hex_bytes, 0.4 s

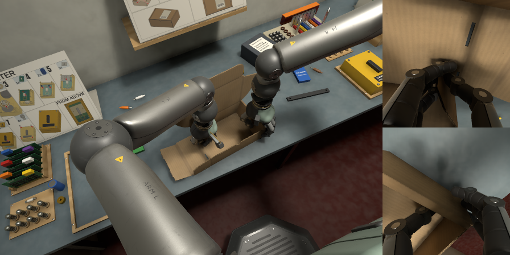R 168 721 418, 4 100 -1, 93 -4 -37, 35, tips 0 -21 142, 23 17 144, 0 32 147, -23 31 146. L -35 741 390, -8 99 12, -84 0 -55, 0, tips 0 4 143, 23 6 141, 0 -11 148, -23 -1 144. Base. Camera 763, -9 85 51, 99 11 0

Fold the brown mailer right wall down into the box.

8007FA7FD81E8047FA79E8007458128008488098008118068008588017FF804802800800800FFA800800800800800800800800800800800800800800800
